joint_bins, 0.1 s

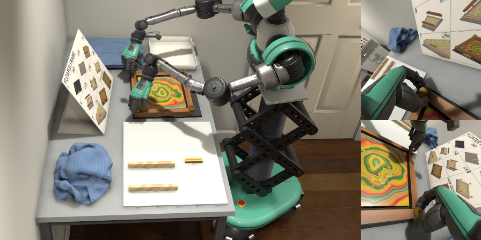R joints 79 47 -80 65 109 -55 -53, 615 -246 48, -1 0 -100, 51 86 -1, 22, tips 15 28 124, 23 65 125, 7 65 126, -9 40 66, -22 39 60. L joints 69 2 -65 59 17 -101 100, 617 46 48, 1 -1 -100, -57 -82 1, 22, tips 15 -27 125, 24 -64 126, 7 -65 125, -9 -40 66, -21 -39 60. Torso joints 235. Base. Camera 716 1655 1300, -14 -76 -63, -99 13 7

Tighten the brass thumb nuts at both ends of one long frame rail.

128 131 127 134 125 134 137 47 128 127 128 128 126 128 128 129 128 128 128 128 128 128 128 127 130 127 132 128 130 124 45 128 129 128 128 130 128 128 129 128 128 128 128 128 128 128 128 128 128 128
